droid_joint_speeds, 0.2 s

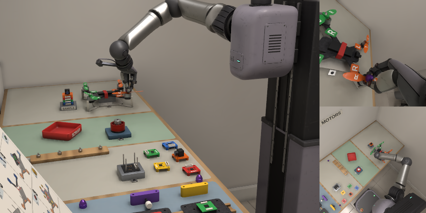R joints 125 69 28 102 -101 -93 154, 371 -427 72, -1 -1 -100, -58 -81 1, 6, tips 6 31 103, 20 50 106, 5 48 104, -8 35 48. Torso joints 796. Base. Camera 725 1150 523, -28 -91 -31, -96 30 -1

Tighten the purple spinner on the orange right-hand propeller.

[0.02, 0.03, -0.02, 0.02, -0.02, -0.01, -0.01, 0.94, -0.046, -0.083, 0.031, 0.013, 0.055, 0.021, 0.001, 0.036, 0.015, 0.000, 0.000, 0.000, 0.000, 0.000, 0.000, 0.00]
